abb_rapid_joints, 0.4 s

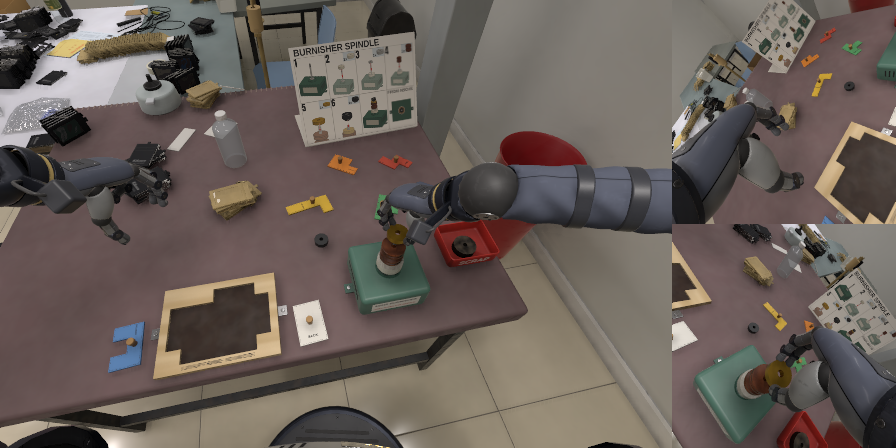R joints 87 50 -106 121 52 -47 47, 475 -110 219, 0 0 -100, 78 63 0, 33, tips 15 23 124, 24 71 125, 6 71 125, -10 42 56, -22 41 51. L joints 101 92 -99 133 74 -58 29, 419 319 323, 0 -1 -100, -95 30 0, 64, tips 15 -7 125, 24 -86 126, 6 -86 125, -10 -40 66, -22 -39 60. Torso joints 795. Base. Head 2 53. Camera 123 1 712, 60 2 -80, 3 -100 0
T_ROB_R: MoveAbsJ [87.4,50.4,-105.9,121.3,51.6,-46.8,47.3], vmax, fine, tool0;
T_ROB_R: g_MoveTo 33.1;
T_ROB_R: Set_thumb [14.9,23.2,124.1];
T_ROB_R: Set_index [24.2,71.2,125.2];
T_ROB_R: Set_middle [6.5,71.4,125.2];
T_ROB_R: Set_ring [-9.9,42.3,56.1];
T_ROB_R: Set_little [-21.6,41.4,51.1];
T_ROB_L: MoveAbsJ [101.1,91.9,-99.3,133.2,74.4,-57.9,28.6], vmax, fine, tool0;
T_ROB_L: g_MoveTo 64.2;
T_ROB_L: Set_thumb [14.9,-7.1,124.5];
T_ROB_L: Set_index [24.2,-86.4,125.5];
T_ROB_L: Set_middle [6.2,-86.2,125.2];
T_ROB_L: Set_ring [-10.0,-40.2,65.8];
T_ROB_L: Set_little [-21.5,-38.6,59.8];
Set_torso [794.8];
Set_base [0.0,0.0,0.0];
Set_head [1.5,53.3];

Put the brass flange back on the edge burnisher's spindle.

T_ROB_R: MoveAbsJ [86.9,50.4,-106.1,121.2,51.3,-46.6,47.4], vmax, fine, tool0;
T_ROB_R: g_MoveTo 18.7;
T_ROB_R: Set_thumb [16.0,38.9,120.1];
T_ROB_R: Set_index [23.3,63.6,123.7];
T_ROB_R: Set_middle [6.3,63.6,123.1];
T_ROB_R: Set_ring [-10.4,41.8,56.7];
T_ROB_R: Set_little [-20.9,40.6,51.6];
T_ROB_L: MoveAbsJ [101.1,91.9,-99.3,133.3,74.4,-57.9,28.7], vmax, fine, tool0;
T_ROB_L: g_MoveTo 64.3;
T_ROB_L: Set_thumb [14.7,-7.2,124.5];
T_ROB_L: Set_index [24.2,-86.9,125.5];
T_ROB_L: Set_middle [6.1,-86.8,125.3];
T_ROB_L: Set_ring [-10.0,-40.1,65.8];
T_ROB_L: Set_little [-21.1,-39.2,59.4];
Set_base [-0.1,0.0,0.0];
Set_head [1.5,53.2];
